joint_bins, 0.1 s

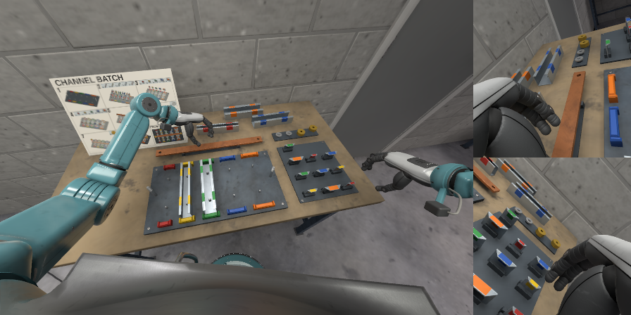R joints -9 42 28 130 57 -76 -4, 400 -380 136, 13 3 -99, 95 26 14, 50, tips 15 14 124, 21 79 125, 4 79 125. L joints 42 25 -19 83 65 -78 -16, 551 167 92, -16 -31 -94, -77 63 -8, 45, tips 15 -17 125, 21 -77 126, 4 -76 125. Torso joints 308. Base. Head 5 54. Camera 141 6 548, 58 5 -81, 8 -100 0

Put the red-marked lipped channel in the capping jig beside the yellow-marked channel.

128 128 128 128 128 128 128 133 128 128 128 128 128 128 128 128 128 133 120 130 115 113 141 152 118 128 128 128 128 128 128 128 128 128 128 128 128 128 128 128
